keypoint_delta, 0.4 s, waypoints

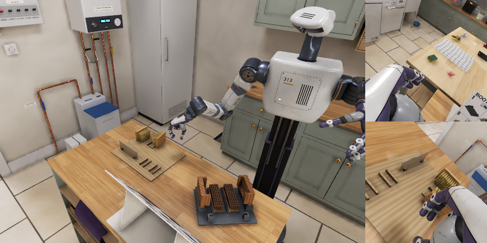R -5 719 990, 1 100 -10, -93 4 36, 34, tips 15 22 124, 24 71 126, 6 71 125, -10 40 66, -21 39 59. L 461 372 525, -82 57 -6, -17 -15 97, 96, tips 15 12 123, 21 -106 124, 4 -106 125, -13 -107 122, -28 -104 102. Base. Camera 867, 2 53 85, 100 -3 0

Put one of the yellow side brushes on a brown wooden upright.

R377518598520494505534503512t500500500i500501500m500500500r500500500l500500500 L500500500t500500500i500500500m500500500l500500500 B500500500
